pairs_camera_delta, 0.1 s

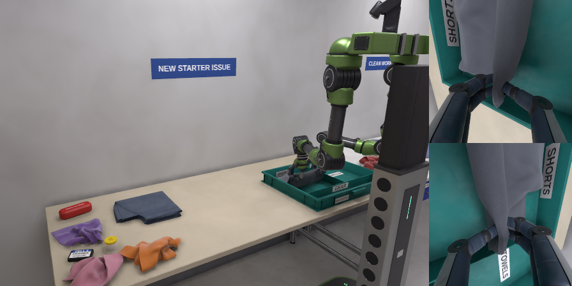R 650 180 1990, -23 76 61, -47 -63 61, 3, tips 0 -8 141, 12 12 145, -12 11 145. L 477 209 1886, -23 76 61, 47 63 -61, 3, tips 0 8 141, 12 -13 145, -12 -13 145. Base. Camera 815, 0 -96 -28

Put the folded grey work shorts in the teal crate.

R: position x=+10 y=+24 z=-11 rotation rx=-2.0 ry=+0.3 rz=-1.1 grip=-3 thumb thumb_x=+0 thumb_y=+21 thumb_z=-13 index index_x=+0 index_y=-22 index_z=-11 middle middle_x=+0 middle_y=-21 middle_z=-11 | L: position x=+10 y=+23 z=-11 rotation rx=-2.0 ry=+0.4 rz=-1.5 grip=-3 thumb thumb_x=+0 thumb_y=-21 thumb_z=-13 index index_x=+0 index_y=+22 index_z=-12 middle middle_x=+0 middle_y=+23 middle_z=-11
